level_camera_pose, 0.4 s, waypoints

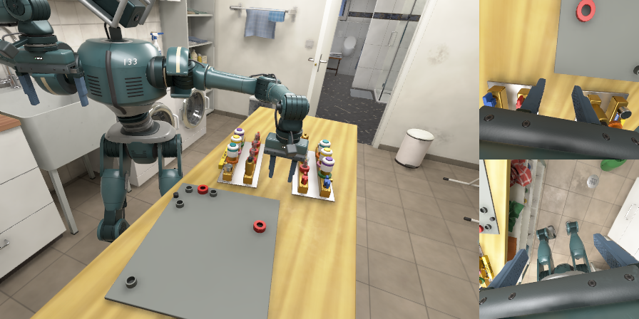R -453 231 622, 0 100 0, -100 0 -9, 110. L 146 412 592, 0 100 1, -95 -1 31, 45. Base. Camera 1383, 3 52 85, 100 -6 0
R387558405500600500400500491110 L536603398500600501405499531045 B500500500

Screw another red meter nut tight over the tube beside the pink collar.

L521617370500600501401500486045
